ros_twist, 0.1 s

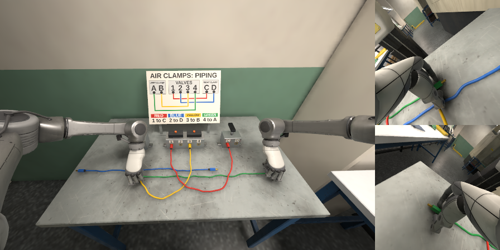R 473 -398 2, 0 0 -100, -100 0 0, 13, tips 16 30 121, 18 71 122, 7 47 80, -11 44 71. L 468 226 2, 1 0 -100, 100 1 1, 14, tips 16 -28 121, 18 -71 122, 7 -47 80, -11 -44 71. Base. Camera 139 -2 579, 78 -2 -63, -2 -100 0

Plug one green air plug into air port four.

right_twist: {linear: {x: 0.000, y: 0.000, z: 0.000}, angular: {x: 0.00, y: 0.00, z: 0.00}}
right_gripper: {position: 0.000}
right_thumb: {thumb_x: 0.002, thumb_y: 0.034, thumb_z: -0.013}
right_index: {index_x: 0.006, index_y: -0.036, index_z: -0.014}
right_middle: {middle_x: 0.000, middle_y: 0.000, middle_z: 0.000}
right_ring: {ring_x: 0.000, ring_y: 0.000, ring_z: 0.000}
left_twist: {linear: {x: 0.000, y: 0.000, z: 0.000}, angular: {x: 0.00, y: 0.00, z: 0.00}}
left_gripper: {position: 0.000}
left_thumb: {thumb_x: 0.005, thumb_y: -0.051, thumb_z: -0.016}
left_index: {index_x: 0.010, index_y: 0.046, index_z: -0.021}
left_middle: {middle_x: 0.000, middle_y: 0.000, middle_z: -0.015}
left_ring: {ring_x: 0.000, ring_y: 0.000, ring_z: -0.010}
cmd_vel: {linear: {x: 0.000, y: 0.000}, angular: {z: 0.00}}
